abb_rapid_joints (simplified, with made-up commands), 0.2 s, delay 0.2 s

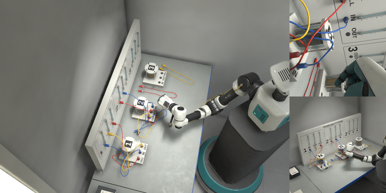R joints 19 14 95 -53 -98 25, 407 -472 149, -42 -57 -71, 60 -76 26, 13, tips 15 27 124, 15 66 125, 6 44 74, -10 40 66, -21 39 60. Torso joints 312. Base. Camera 1001 314 1762, -26 -46 -85, -86 51 -1
MoveAbsJ [18.9,13.7,95.4,-53.0,-98.0,24.7], v10, fine, tool0;
g_MoveTo 12.7;
Set_thumb [14.9,27.2,124.2];
Set_index [15.2,66.0,125.4];
Set_middle [6.3,43.8,74.1];
Set_ring [-9.9,40.4,65.8];
Set_little [-21.3,39.0,59.6];
Set_torso [311.8];
Set_base [0.0,0.0,0.0];

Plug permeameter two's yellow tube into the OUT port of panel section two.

MoveAbsJ [13.0,12.3,90.1,-50.3,-88.1,13.1], v200, fine, tool0;
g_MoveTo 13.0;
Set_thumb [14.5,26.8,124.7];
Set_index [15.0,66.5,125.5];
Set_middle [6.2,43.5,74.0];
Set_little [-21.0,39.3,59.8];
Set_base [-0.1,0.0,0.0];
